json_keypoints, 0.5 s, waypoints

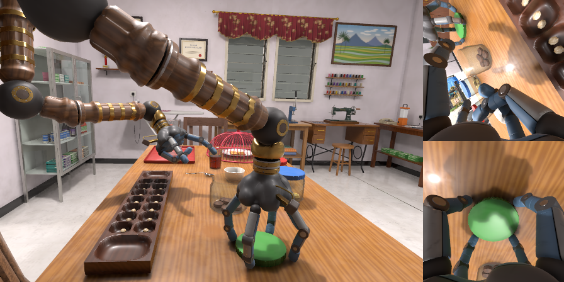R 793 -131 20, 0 0 -100, -83 56 0, 127, tips 0 -75 179, 71 0 179, 0 72 179, -70 0 179. L 619 218 102, 56 -47 -68, -81 -17 -56, 48, tips 0 -37 115, 114 0 177, 0 -105 179, 21 -1 134. Camera 624 -653 364, 8 98 -18, 100 -8 3
{"right": {"points": [792.5, -130.9, 139.7, 853.9, -172.2, 20.1, 732.1, -90.0, 19.4], "thumb": [0.0, -74.7, 179.0], "index": [70.9, 0.0, 179.0], "middle": [0.0, 71.9, 179.0], "ring": [-69.9, 0.0, 179.0]}, "left": {"points": [551.2, 274.5, 183.2, 591.1, 212.3, 82.7, 646.7, 224.1, 120.7], "thumb": [0.0, -36.6, 114.6], "index": [114.4, 0.0, 177.0], "middle": [0.0, -104.5, 179.1], "ring": [20.7, -1.3, 133.6]}}

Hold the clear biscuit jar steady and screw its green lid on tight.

{"right": {"points": [792.5, -130.5, 139.6, 847.3, -167.2, 19.9, 738.8, -94.1, 19.3], "thumb": [0.0, -64.9, 179.0], "index": [68.4, -0.1, 178.6], "middle": [0.0, 66.1, 179.1], "ring": [-67.4, -0.1, 178.6]}, "left": {"points": [551.4, 275.0, 182.9, 590.2, 212.5, 81.6, 647.9, 224.8, 121.0], "thumb": [0.0, -33.6, 121.5], "index": [114.8, 0.0, 176.8], "middle": [0.0, -105.4, 179.0], "ring": [26.9, -0.1, 120.2]}}
